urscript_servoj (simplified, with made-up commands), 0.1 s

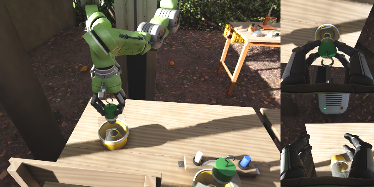R joints -24 -57 78 94 115 154 49, 305 -99 1000, 0 0 -100, 0 100 0, 91, tips 18 -54 147, 18 53 147, -18 54 147, -18 -54 147. L joints -25 17 53 40 125 142 -116, 553 -21 1026, 0 0 -100, 7 -100 0, 30, tips 19 23 146, 18 -23 146, -18 -24 146, -18 24 146. Torso joints 804. Base. Camera 1006 135 1447, -80 -8 -60, -10 100 -1
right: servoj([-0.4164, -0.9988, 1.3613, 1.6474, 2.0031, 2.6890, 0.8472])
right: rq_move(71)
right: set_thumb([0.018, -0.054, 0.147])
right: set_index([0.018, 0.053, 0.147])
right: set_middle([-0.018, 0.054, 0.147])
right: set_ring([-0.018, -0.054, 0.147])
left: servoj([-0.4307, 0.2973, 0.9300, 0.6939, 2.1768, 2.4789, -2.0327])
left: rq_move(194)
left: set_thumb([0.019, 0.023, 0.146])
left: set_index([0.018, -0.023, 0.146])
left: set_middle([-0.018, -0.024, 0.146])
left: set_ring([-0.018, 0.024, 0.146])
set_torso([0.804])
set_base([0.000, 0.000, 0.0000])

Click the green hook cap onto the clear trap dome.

right: servoj([-0.4151, -0.9976, 1.3622, 1.6451, 2.0032, 2.6892, 0.8459])
right: rq_move(70)
right: set_index([0.018, 0.054, 0.147])
right: set_middle([-0.018, 0.055, 0.147])
right: set_ring([-0.018, -0.055, 0.147])
left: servoj([-0.4312, 0.2952, 0.9114, 0.7049, 2.1902, 2.4608, -2.0190])
left: rq_move(226)
left: set_thumb([0.018, 0.001, 0.137])
left: set_index([0.019, 0.010, 0.131])
left: set_middle([-0.017, 0.008, 0.131])
left: set_ring([-0.017, -0.010, 0.130])
